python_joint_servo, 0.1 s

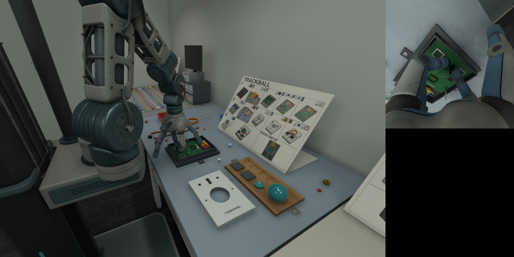R joints 77 -114 8 138 1 32 -53, 316 1 839, 4 2 -100, -1 100 2, 12, tips 0 -16 156, 98 0 156, 0 15 157, -98 0 156. Torso joints 551. Base. Camera 118 -572 1224, 37 81 -45, 90 -43 -2
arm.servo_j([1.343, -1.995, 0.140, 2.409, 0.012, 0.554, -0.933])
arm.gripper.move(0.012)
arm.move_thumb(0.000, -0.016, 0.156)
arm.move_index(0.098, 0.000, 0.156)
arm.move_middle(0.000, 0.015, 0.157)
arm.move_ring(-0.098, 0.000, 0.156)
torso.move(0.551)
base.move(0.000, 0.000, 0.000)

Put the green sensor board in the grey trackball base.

arm.servo_j([1.359, -2.005, 0.161, 2.404, 0.011, 0.534, -0.938])
arm.gripper.move(0.000)
arm.move_thumb(0.000, 0.002, 0.146)
arm.move_middle(0.000, -0.012, 0.138)
arm.move_ring(-0.097, 0.000, 0.156)
